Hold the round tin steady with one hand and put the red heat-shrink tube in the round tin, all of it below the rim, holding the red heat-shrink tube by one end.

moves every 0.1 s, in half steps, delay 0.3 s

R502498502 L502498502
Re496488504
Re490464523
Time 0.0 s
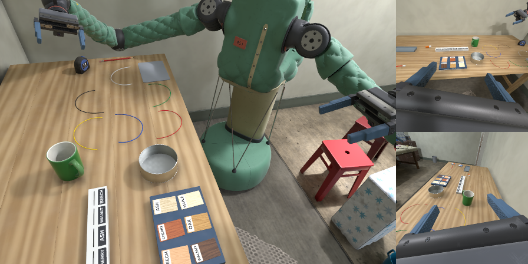C544 R395590434536530412417468455110e394648581 L579587352408535485491517598110e708652409

Re487448531
Re489444533
Re491450529
Re492452523
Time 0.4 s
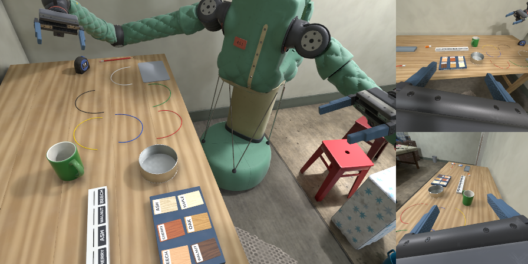C544 R395590433536531412417469455110e392641586 L579587352408535485491517598110e708652409

R500496502e492454517
Re494458517
hold
hold
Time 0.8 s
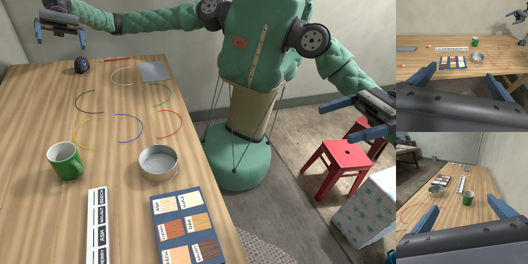C544 R395590433536530412417469455110e390629594 L579587352408535485491517598110e708652409

hold
hold
R504498500502500498500 L498498502
R508498497502500496500 L494500503500500500497
R513500491505502492500 L490504503500500498500
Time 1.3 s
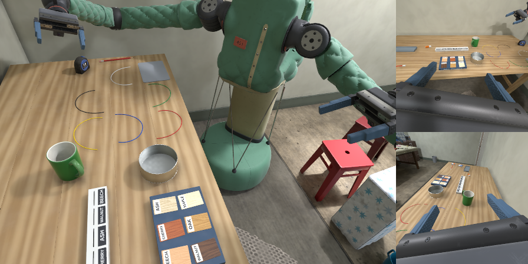C544 R395590433536530412417469455110e390625595 L578587352408535486491517598110e708652409

R520500486509502489495 L481508504500500496493
R528502479514502485500 L474512503502500496500
R535506473518504484491 L468516503502500496495
R543508468520506480500 L459520504503498494500
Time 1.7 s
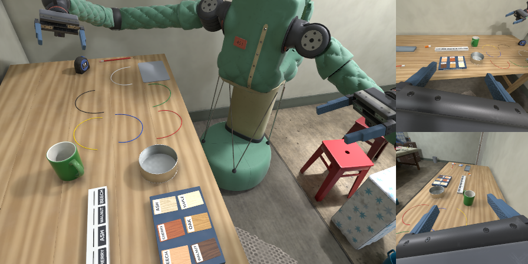C544 R397590432537532413415474454110e390626593 L576588352408536486491517598103e707651407

R550508465523506476495 L455520507501498494494
R552510463527508477500e490494437 L453520507501500494500
R556512464527510477496 L449522507503500494495
R558514468526510479500 L451520505503498494500
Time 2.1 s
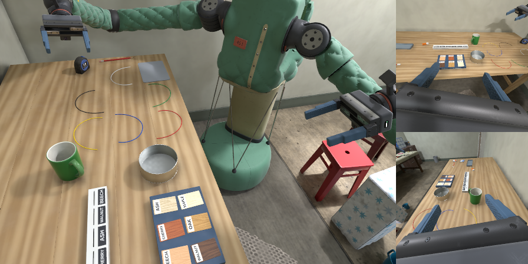C544 R405592425539538416411493455096e388626583 L568592352410540486491515598092e704649403

R557516470528510479495 L451520505503498494495
R559516470528512481500 L451520507503500494500
R561520472528514483495 L449520507501500494496
R561520474530516485500 L449520507501500494500
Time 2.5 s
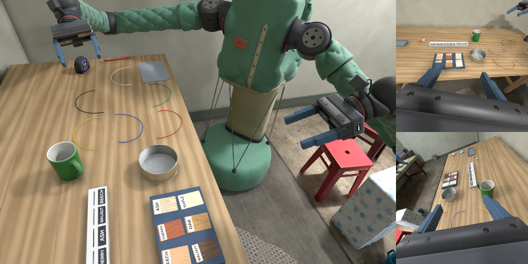C544 R417596417541548423409517462087e386624571 L557597353412545486491514599082e696649397

R561520476530516485496 L449520507503500494495
R563522478529518487500 L449520505502500496500
R560524480529520489495 L449522505503498494495
R558524484529520491500 L449522507503498494500
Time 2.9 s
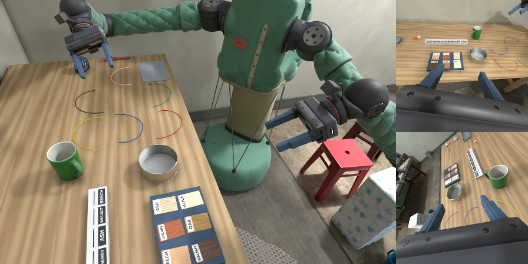C544 R430600410540559430409536479078e386622559 L545602354414549487492513599073e687651392

R558524486529522491495 L449520507503500494495
R554524487529522493500 L449520507501500494500
R551524489528522497495 L451520507501498494495
R551526493528524499500 L449520507503498494500e439520484
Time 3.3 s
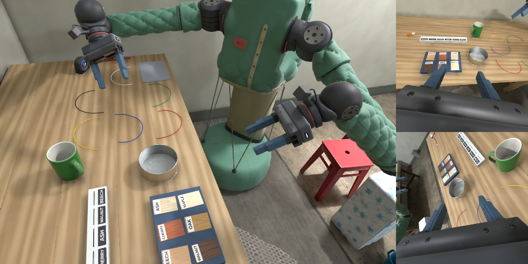C544 R443607406536570439411546502068e387620546 L534608354416553487492511599063e676653387

R549526495526526501495 L449522505503500494495
R545526497524528500500 L449522505503500494500
R544528499524528502496 L451522507503500494495
R540528502524528504500e514484445 L451524507503500494500
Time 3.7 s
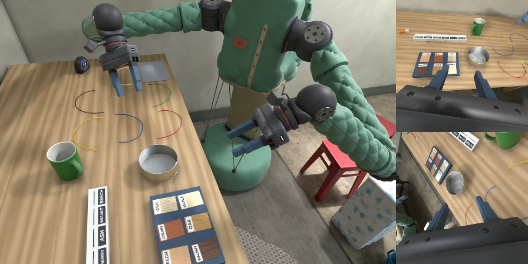C544 R454613403528582449415546527058e389616534 L522613355419557488492510599053e664656384

R536528502523530506495 L451524505503498494494
R534528502521530508500 L449524505503498492500
R532530503519530510495 L449526505503500492494
R528532505517530512500 L451526505503500492500
